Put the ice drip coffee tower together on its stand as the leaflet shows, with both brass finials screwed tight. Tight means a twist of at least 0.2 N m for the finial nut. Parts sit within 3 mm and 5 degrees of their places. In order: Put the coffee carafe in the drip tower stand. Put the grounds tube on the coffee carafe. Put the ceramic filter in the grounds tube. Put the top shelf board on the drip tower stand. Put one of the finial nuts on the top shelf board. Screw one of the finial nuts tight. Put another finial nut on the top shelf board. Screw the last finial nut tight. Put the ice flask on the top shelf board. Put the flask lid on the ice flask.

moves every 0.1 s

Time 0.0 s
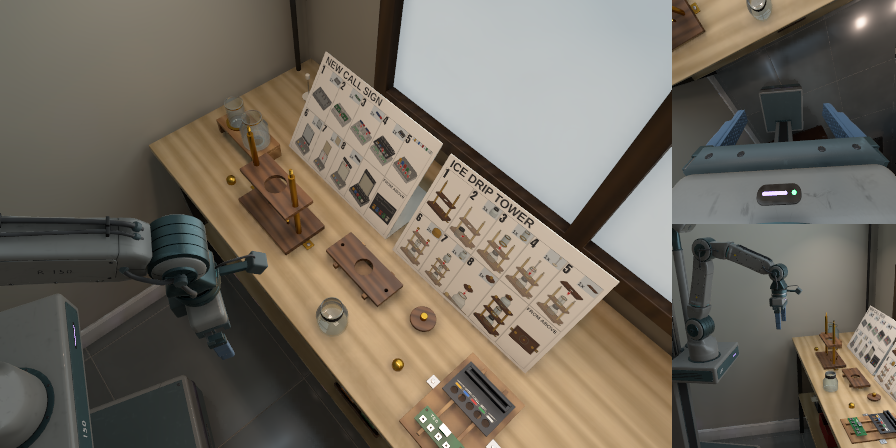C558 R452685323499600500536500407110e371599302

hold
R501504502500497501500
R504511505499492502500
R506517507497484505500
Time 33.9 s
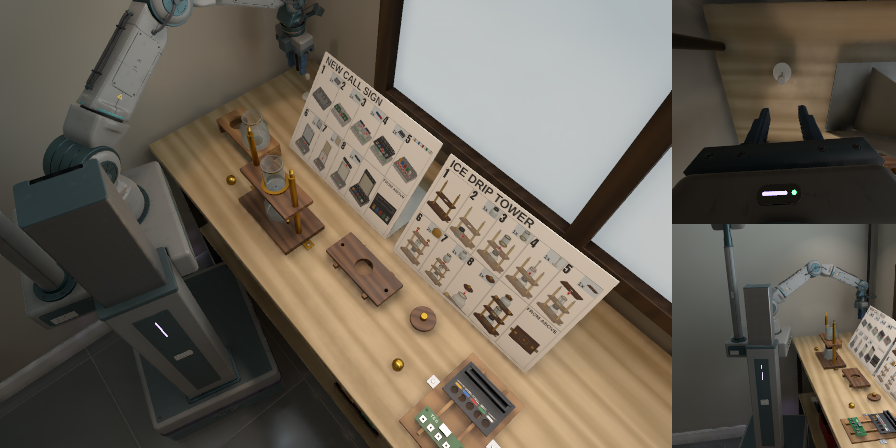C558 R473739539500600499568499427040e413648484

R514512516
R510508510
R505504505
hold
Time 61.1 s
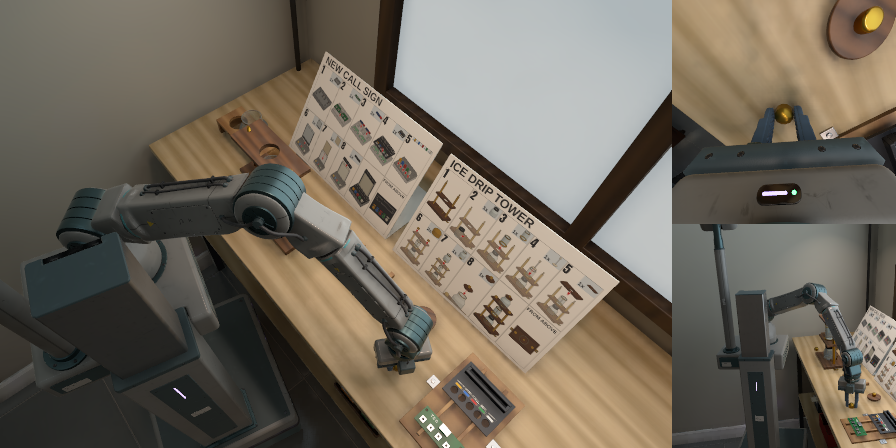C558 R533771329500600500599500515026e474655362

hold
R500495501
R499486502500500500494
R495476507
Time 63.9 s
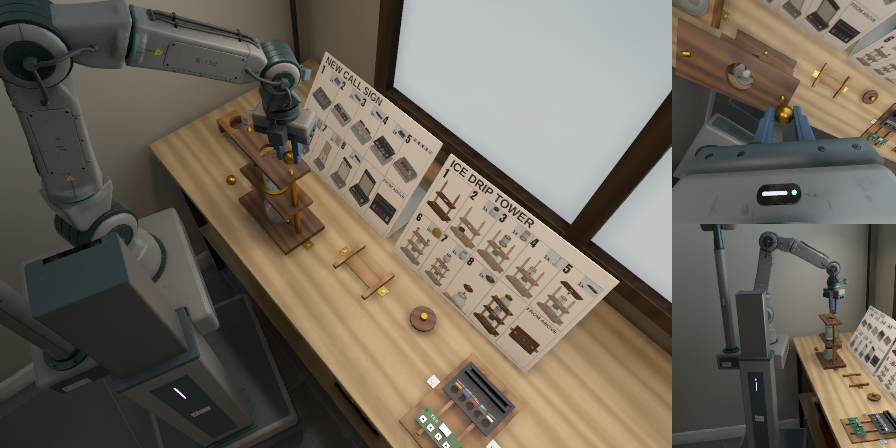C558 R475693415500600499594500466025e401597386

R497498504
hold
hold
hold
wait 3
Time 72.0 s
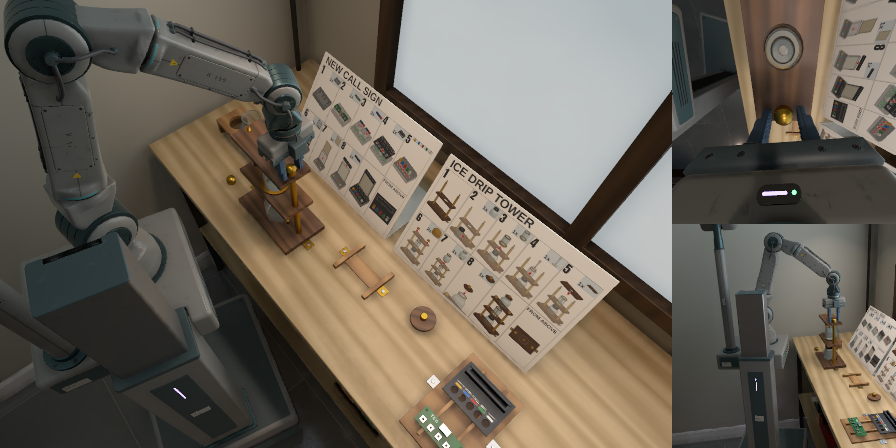C558 R475705416500600501565499576035e406599389

R500500500499444499500
R500500500499444499500
R500500500500447500500
R500499500500466500500
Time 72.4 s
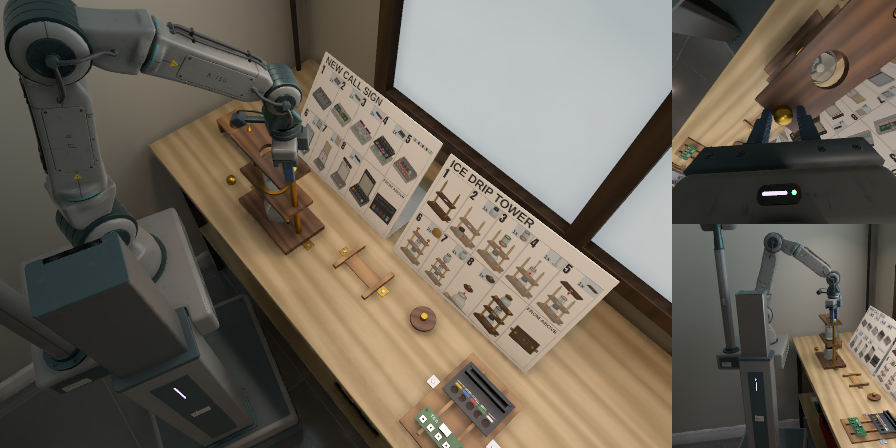C558 R475705415500600501494499600035e406599388

hold
hold
hold
R500500500500523500485
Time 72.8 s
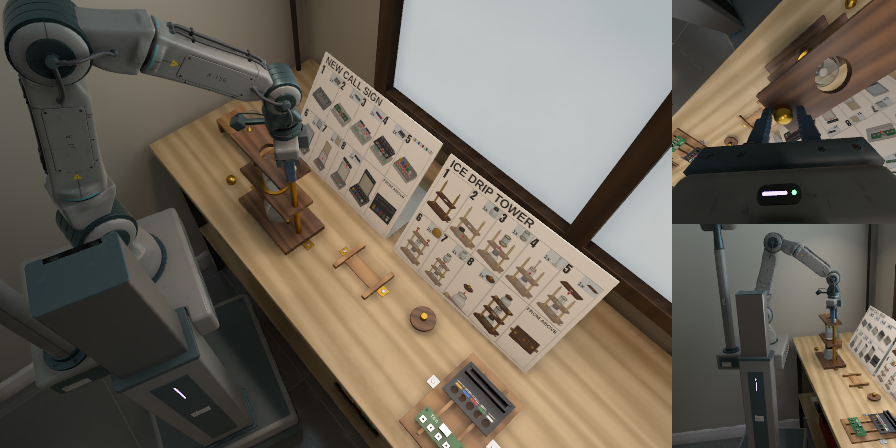C558 R475705416500600501493499600034e406599388

R500500500500546500500
R500500501501557501500
R500500501501558501500
R500500501501558500493
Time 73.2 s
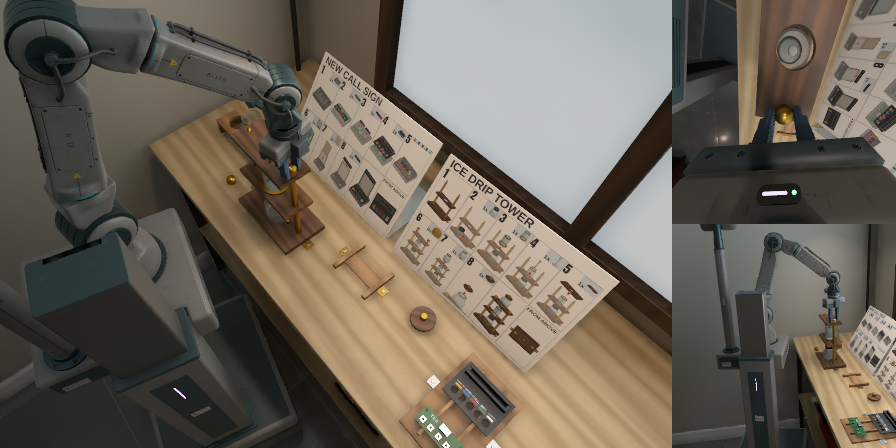C558 R475705415500600500568500574026e406599389

R500500501500557500504
R500500501501557501500
R500500501501558501500
R500500501501558501500
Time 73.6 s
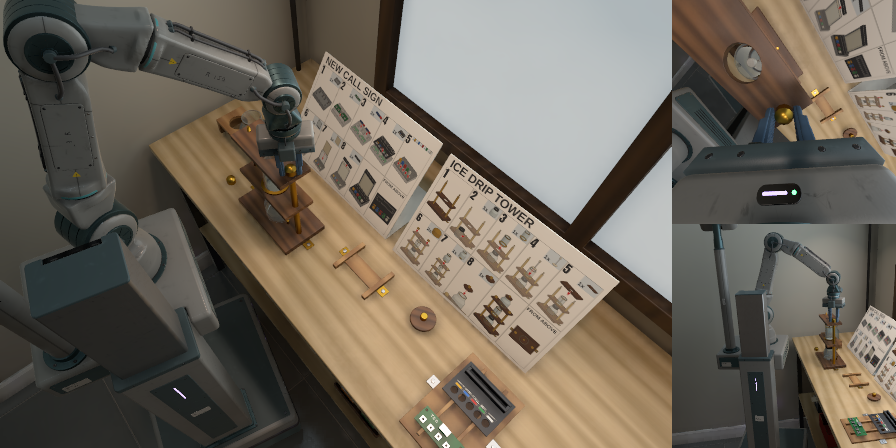C558 R475705415500600500600500499026e405599391

R500500501500557500500
R500500501501557501500
R500500501501558501500
R500500501501558501500
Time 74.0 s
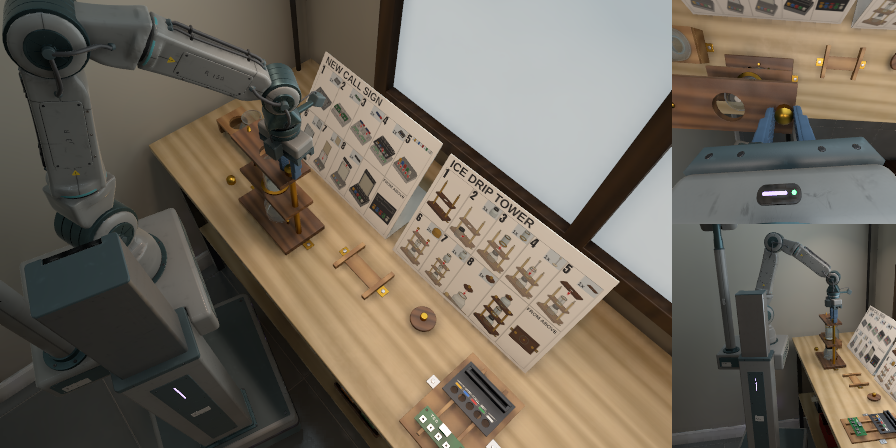C558 R475705415500600500566500425026e404599392

R500500501501557501500
R500499501501557501500
R500499501501557501500
R500499501501558500500
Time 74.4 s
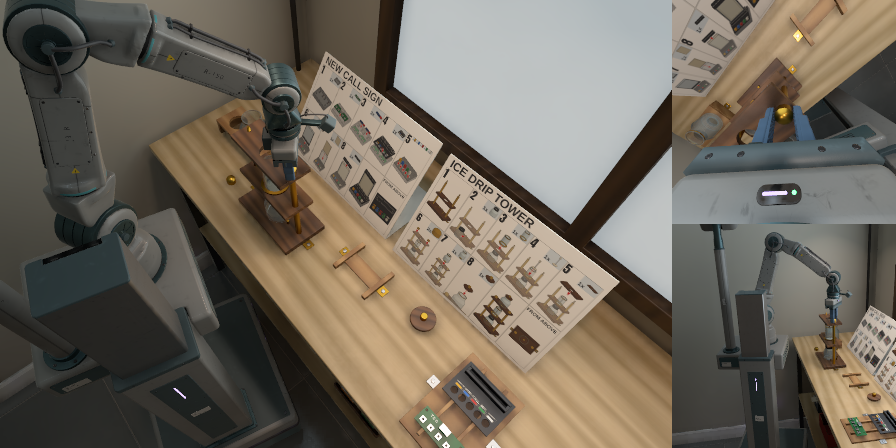C558 R475705415500600500489500401026e404599395

R500499501501558500500
R500499501501557500500
R500499501501557500500
R500499501501558500500
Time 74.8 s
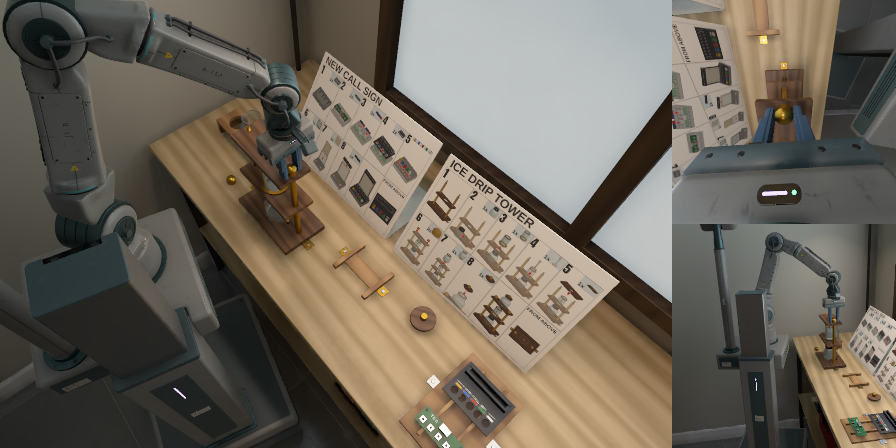C558 R475705415500600500419500442026e402600398

R500499501501558500500
R500499501501557500500e497501506
R500499500501557500500
R500499500501557500500
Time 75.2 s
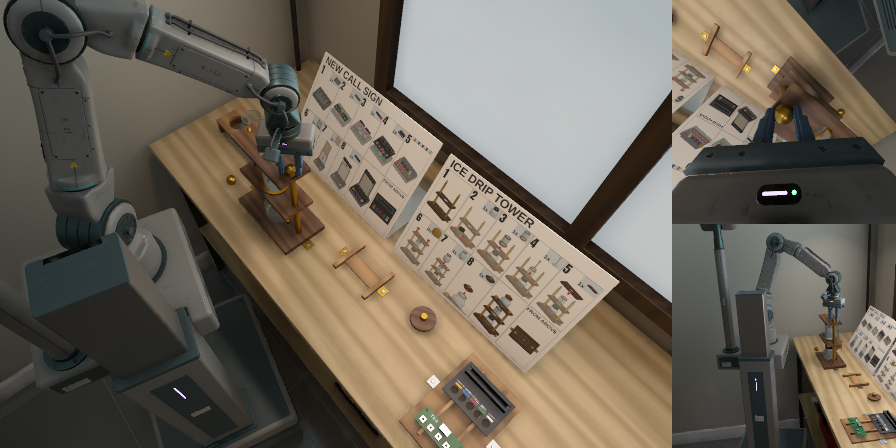C558 R475705415500600500402500522026e401601401

R500499500501557500500
R499499500501557501500
R499499500501558501500
R499499500500558501500e492512531
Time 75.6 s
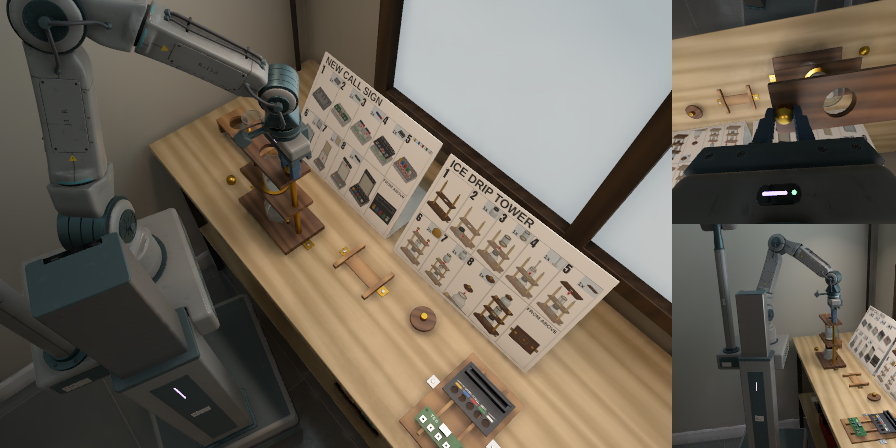C558 R475705415500600501451499587026e399603409

R499500500500553501500e489521547
R499499500500534500500
hold
hold
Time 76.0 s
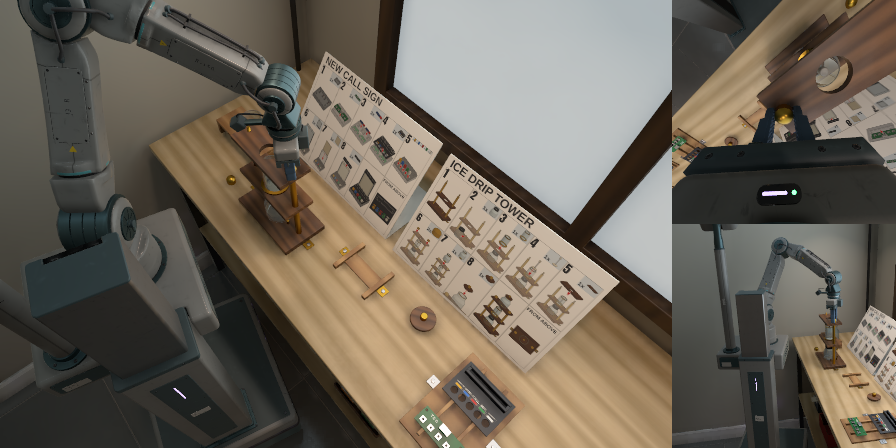C558 R475705415500600501490499599026e396609422

hold
R499499500500476500510e501501502
R499499500500453500509
R499499500499443500500
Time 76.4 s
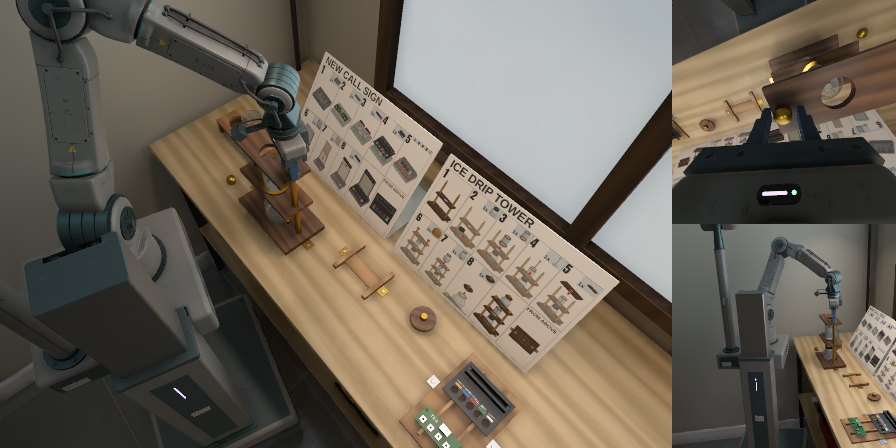C558 R475705416500600501449499586036e396608421

R500500499500443500500e509483462
R501500500500442500500
R501499500500442499500
R500499501500443499500
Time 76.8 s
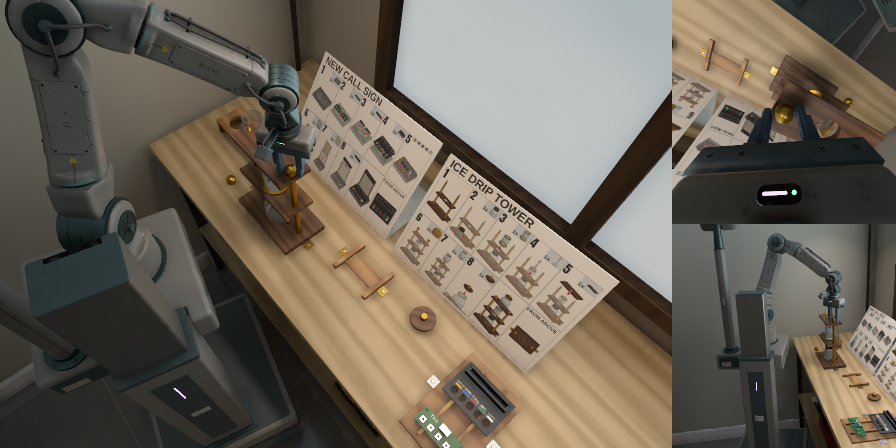C558 R475705416500600501402500519035e399602407

R499499500500443499500
R500499500500443499500
R500500500500443500500
R500500500499443500500
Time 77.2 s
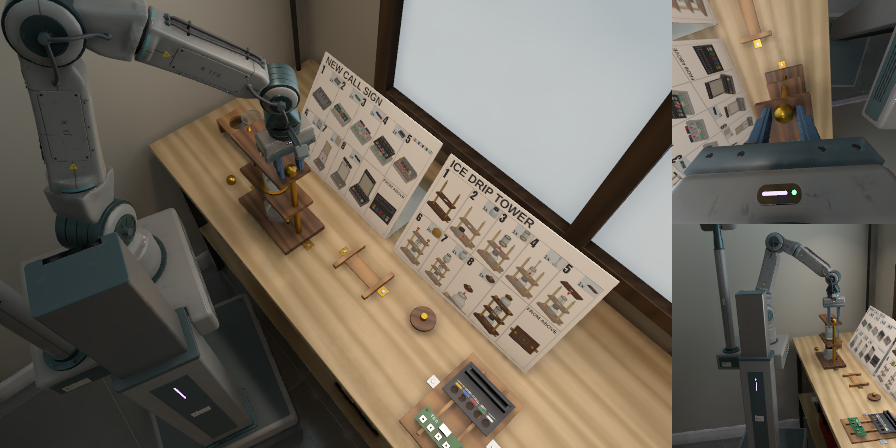C558 R475705415500600501420500440035e402600399

R500500500499443499500
R500499500500443499500
R500499500500443500500
R500500500500443500500
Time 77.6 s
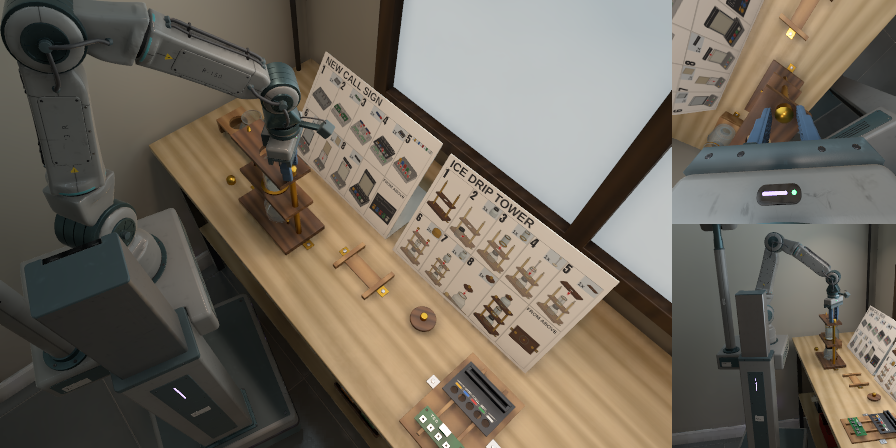C558 R475705416500600501491501400035e403599395

R500500501499443500500
R499500500499443499500
R500500500500443499500
R500500500500443500500
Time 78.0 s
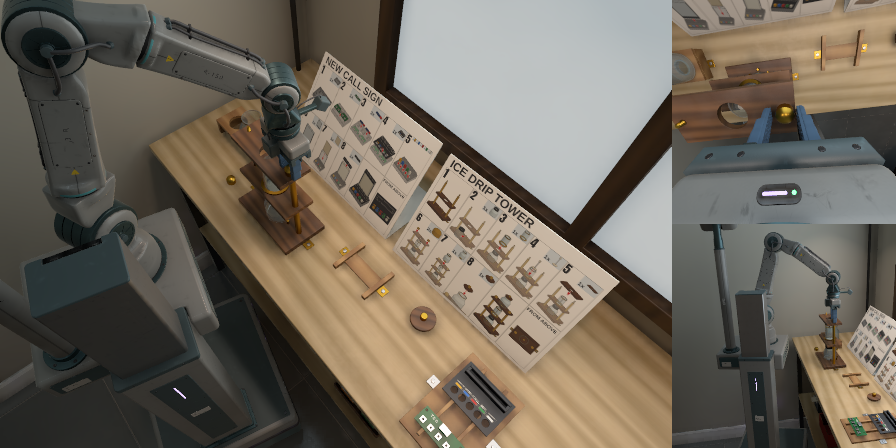C558 R475705415500600501567501426035e404599393

R500499500500442500500
R500499500500442499500
R500500500499443499500
R500500500499443499500
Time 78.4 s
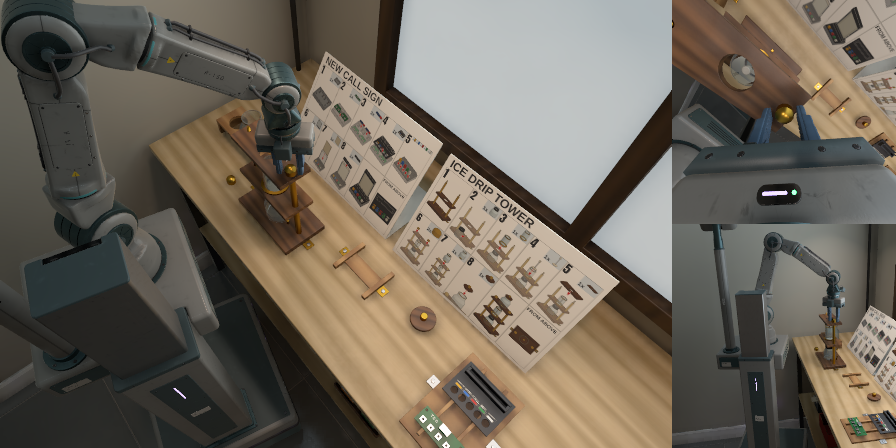C558 R475705416500600500600500501035e405599391

R500500501500443499500
R500500499500443499500
R500500499499443499500
R500500500499442500500
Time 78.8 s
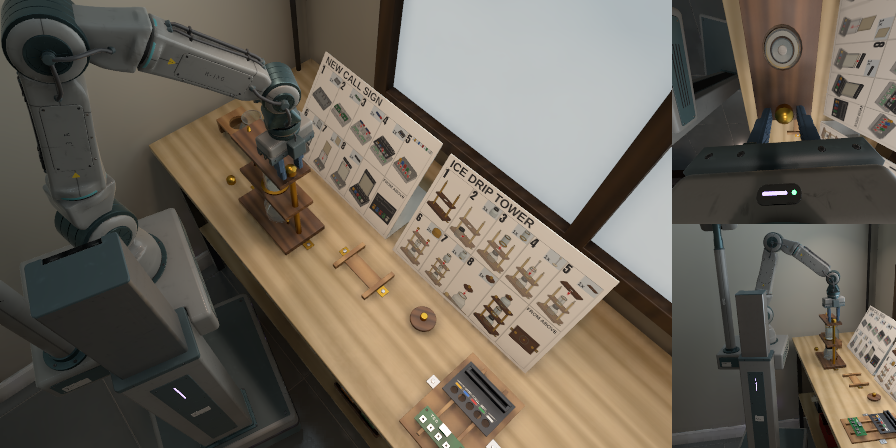C558 R475705416500600500566500575035e405599390

R500499501500442500500
R500499500500443499500
R499499500500447499500
R499500500500466500500
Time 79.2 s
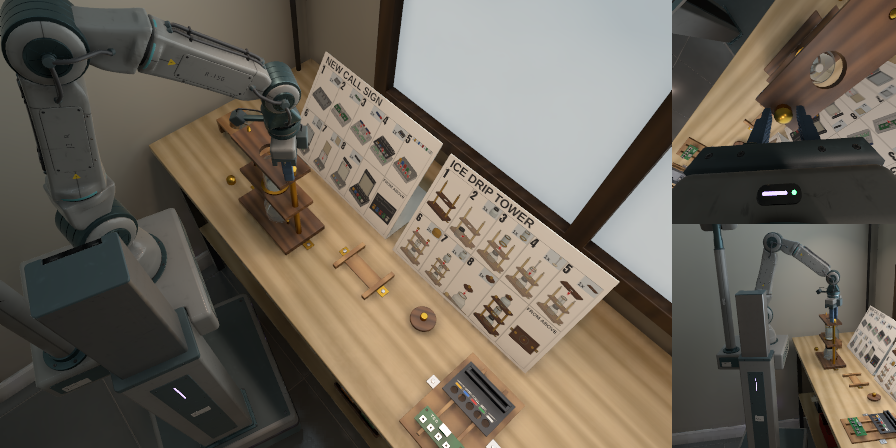C558 R475704416500600501494499600035e405599388

R500500500500487500500
hold
R500500500
R500500500500504500485
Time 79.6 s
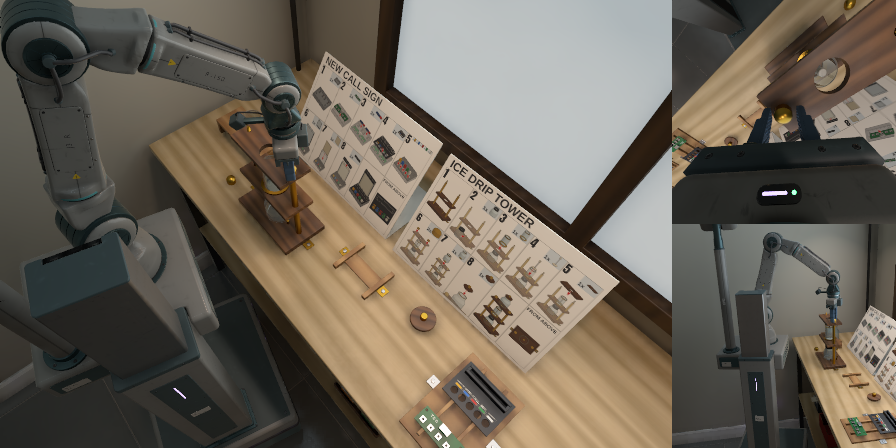C558 R475704416500600501490499599035e405599388

R500500500500522500500
R500500501500542500500
R500500501500552501500
R500500501501554501493
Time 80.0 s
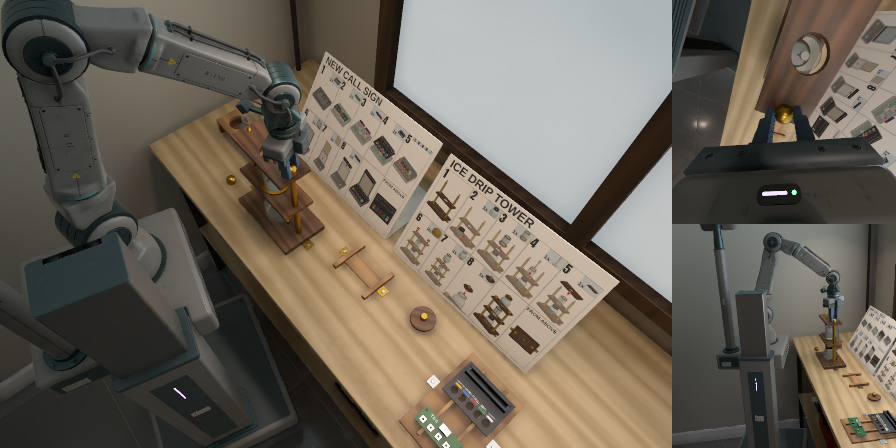C558 R475704415500600500548500588026e405599389

R500501501501555500504
R500501500500555500500
R500501500501554501500
R500501500501554501500
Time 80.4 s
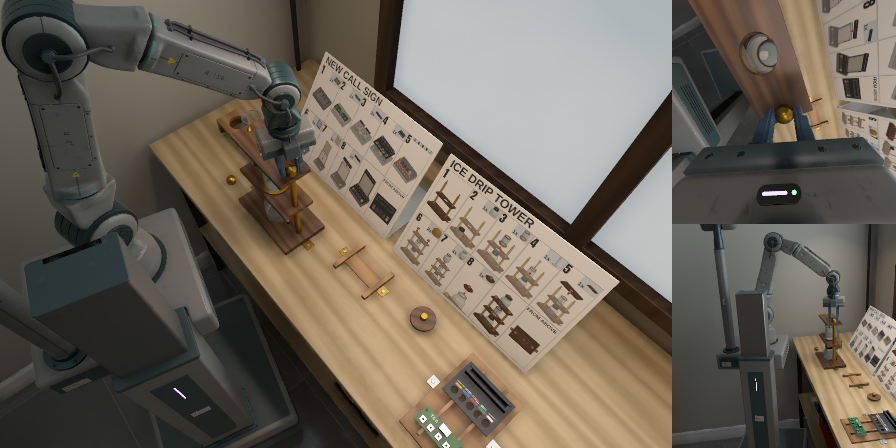C558 R475704416500600501596500528026e405599390

R500501500500554501500
R500501500500555501500
R499501500501555501500
R499501500501554501500
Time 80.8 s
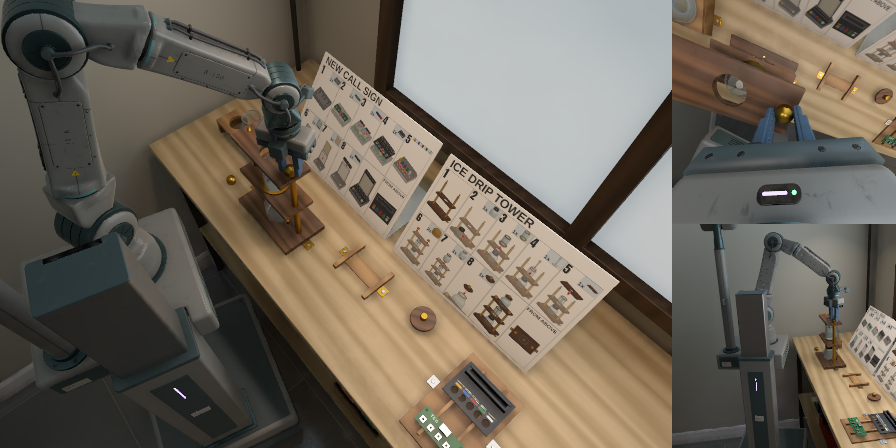C558 R475705416500600501587500451026e404599392

R499501500500554501500
R499501500500554501500
R499501500501555501500
R499501500501555501500
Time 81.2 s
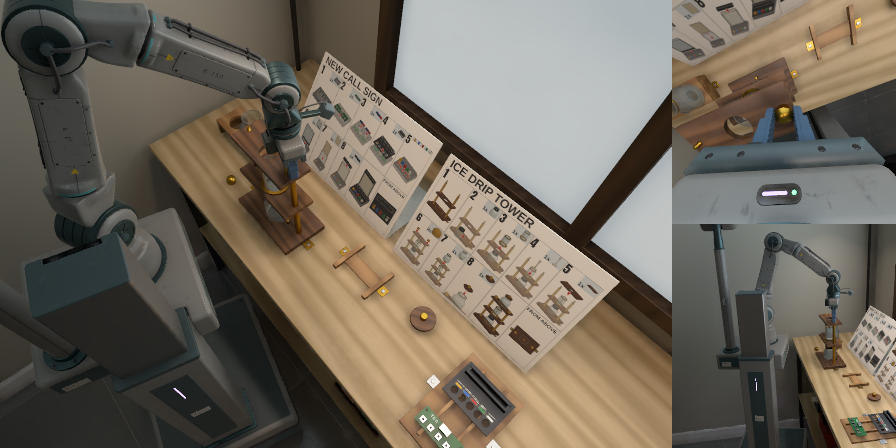C558 R475705415500600500525500403026e403599394

R499501500501554501500
R499502501501554501500
R499502501501554501500
R499502501501555501500
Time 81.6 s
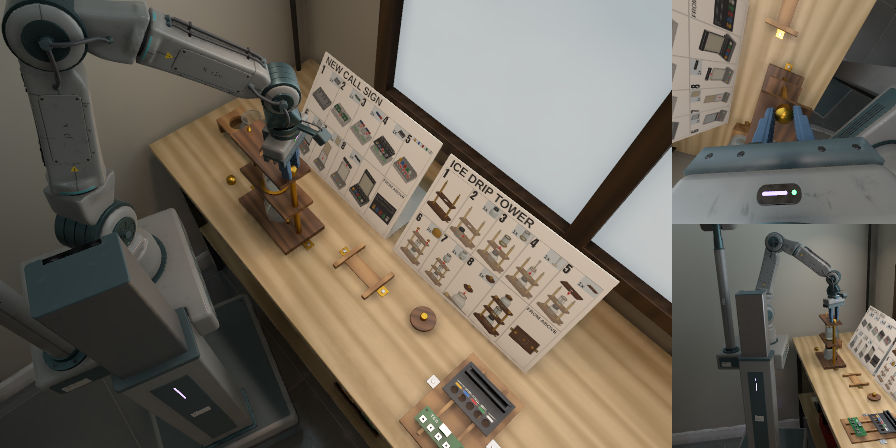C558 R475705415500600500449500414026e403600397

R499502501501555501500
R499502501501554500500
R499502501501554500500
R499502501501554500500
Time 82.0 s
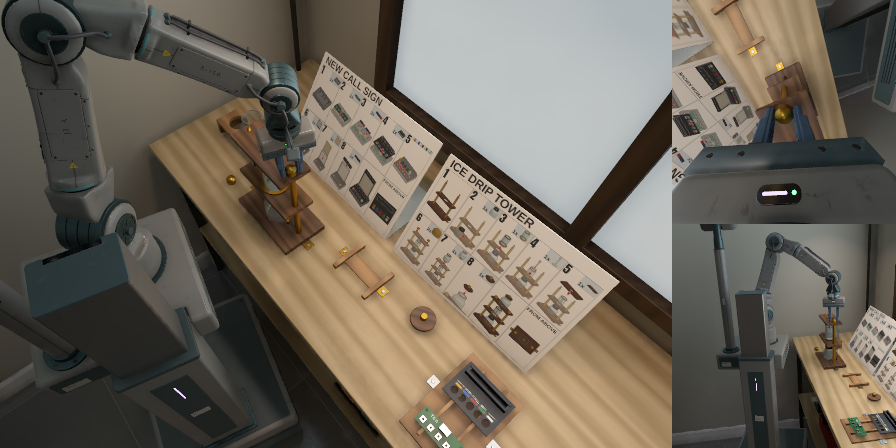C558 R475705415500600500403500476026e401600400

R499502501500554501500
R500502501500554501500
R500502501500555501500
R500503501500555500500
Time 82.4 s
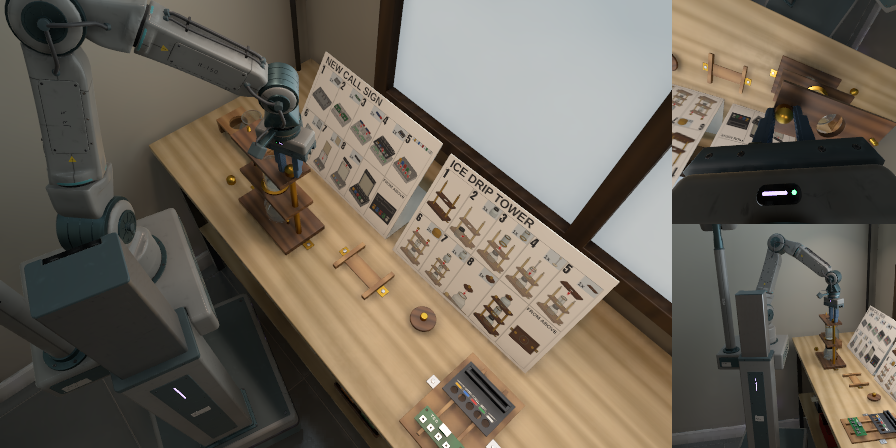C558 R475705415500600500415500553026e399603408

R500503501500554500500
R500503501500554500500
R500503501500554501500
R500503501500551501500e494529549
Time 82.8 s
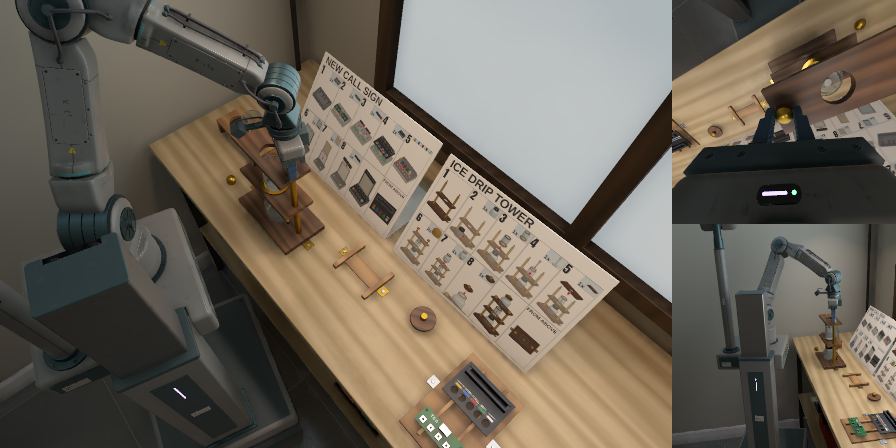C558 R475705415499600501477499597026e396608420

R500503501500533500500e495526541
hold
hold
hold
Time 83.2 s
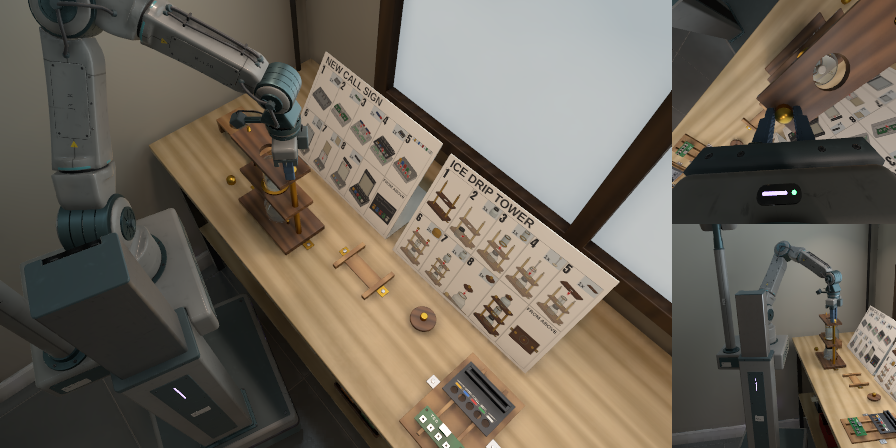C558 R475705415500600500497500600026e394614430

R500500500500500500500
hold
hold
hold
R500502500500477500510
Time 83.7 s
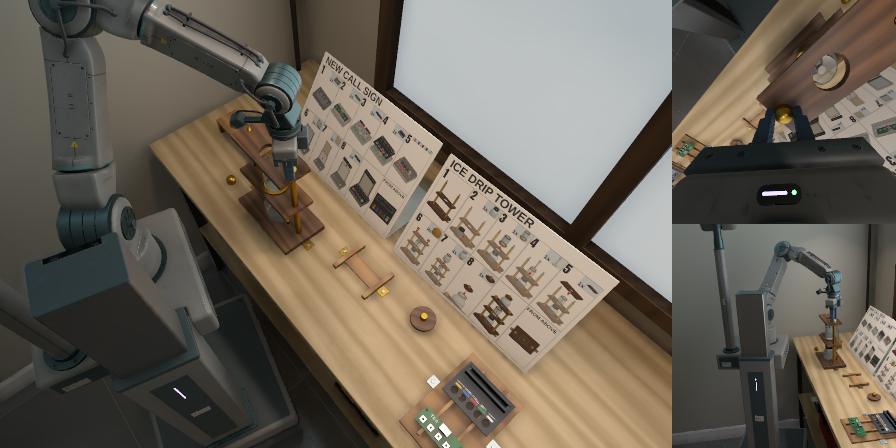C558 R475705415500600500497500600026e394614430

R501503500500455500509
R501502500500446500500
R501500500500446499500
R500500501500446499500
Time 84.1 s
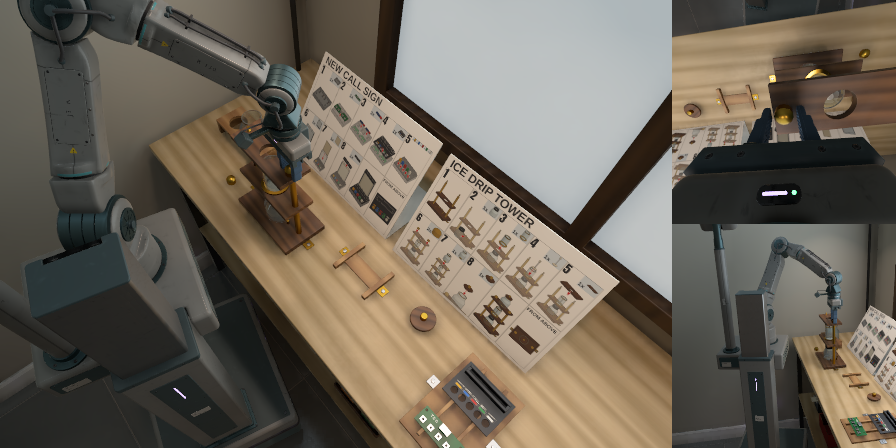C558 R475705416500600500433500574035e397607419

R500500500500446500500
R500499500500446500500
R500499500500446499500
R500500499500446499500
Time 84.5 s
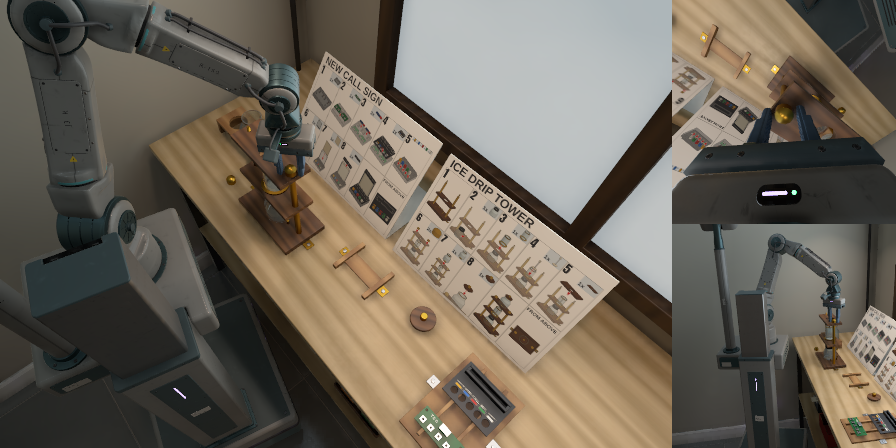C558 R475705416500600500400500504035e400602407

R500500500500446500500
R500500500500446500500
R500500500500446499500
R500500500500446499500
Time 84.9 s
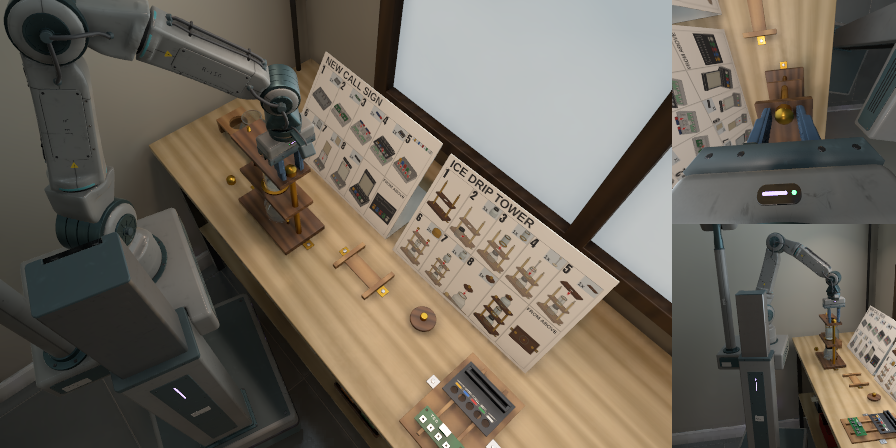C558 R475706415500600501427500431035e402600400

R500500500499446500500
R500500500499446500500
R500500500500446499500
R500500500500446499500
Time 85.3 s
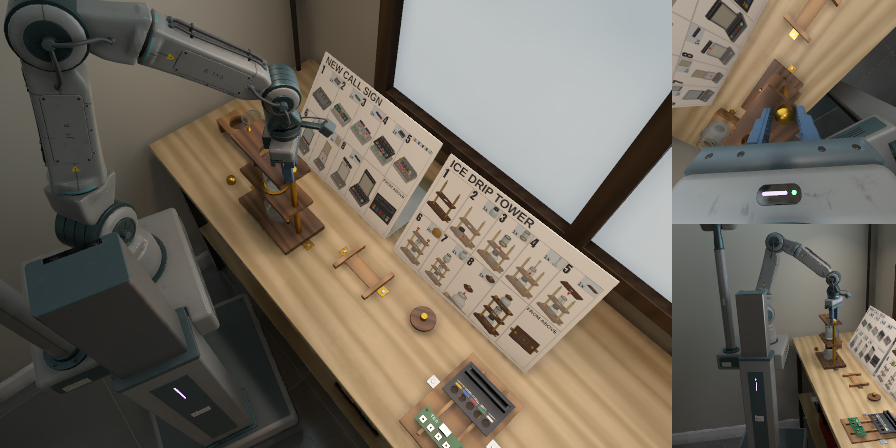C558 R475706415500600501498501400035e403600396

R500500500500445500500
R500501501499445500500
R500500500499446499500
R500500500500446499500
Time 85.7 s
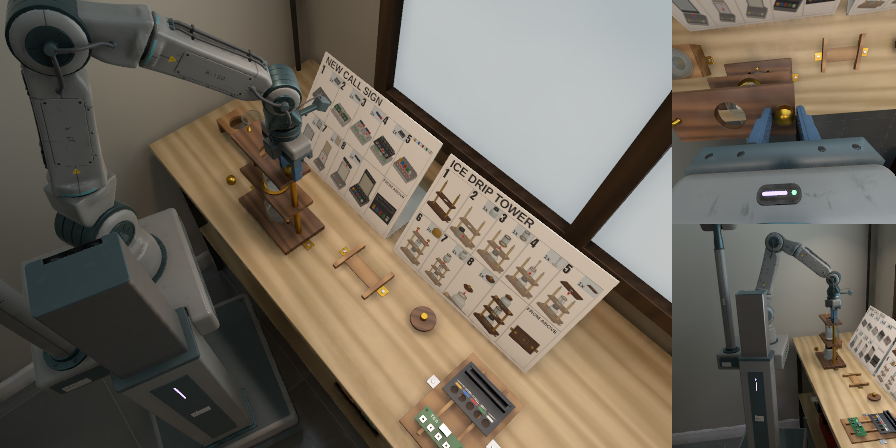C558 R475706415500600500570500429035e404599394

R500500500500446500500
R500500500500446500500
R500500500500446499500
R500500500500446499500
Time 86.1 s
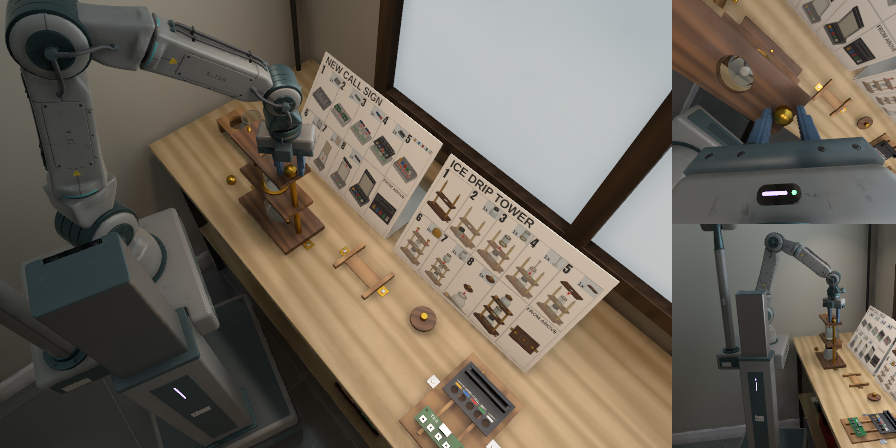C558 R475706415500600501600500500035e405599392

R500500500499445499500
R500501500499445499500
R500501500500446499500
R500500500500446500500
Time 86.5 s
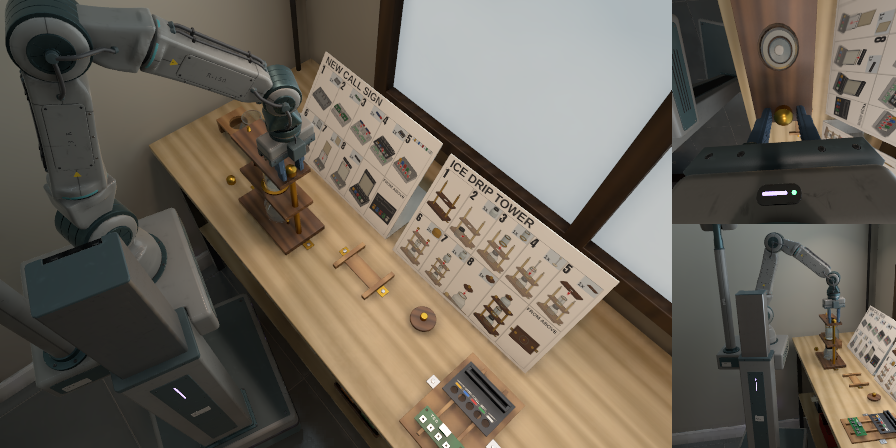C558 R475706415500600501570499571035e406599390

R500500500499446500500
R500500500499446499500
R500500500500449499500
R500500500500468500500
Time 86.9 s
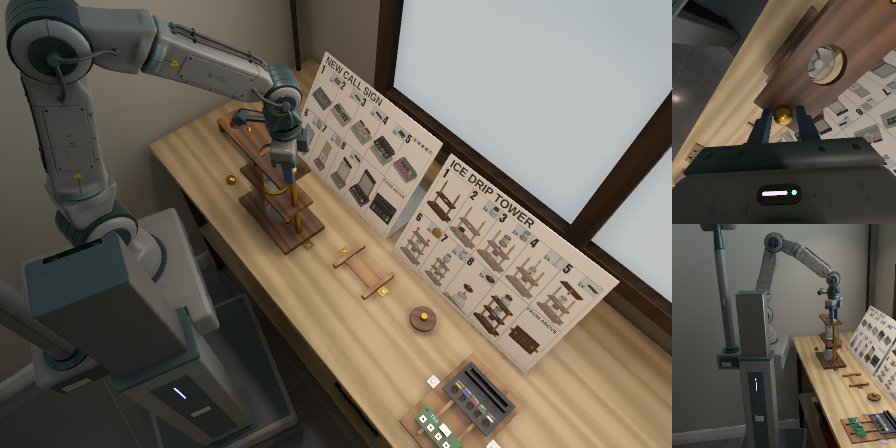C558 R475706416500600500500500600035e406599389

R500500500500488500500
hold
hold
R500500499500522500485
